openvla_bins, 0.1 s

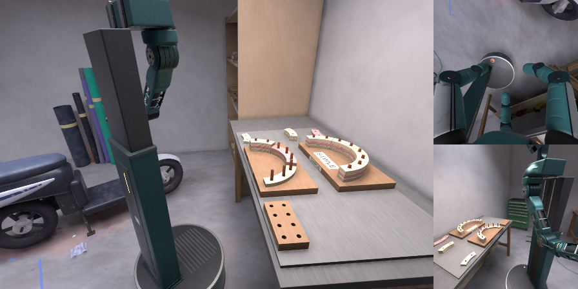R -573 -116 1266, 5 90 43, 86 -26 44, 73, tips 0 -45 153, 38 22 152, -39 22 152. Base. Camera 573, -5 -90 -43

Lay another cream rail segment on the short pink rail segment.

133 126 128 128 133 130 126 128 128 128 128 128 128 128 128 128 128 128 128
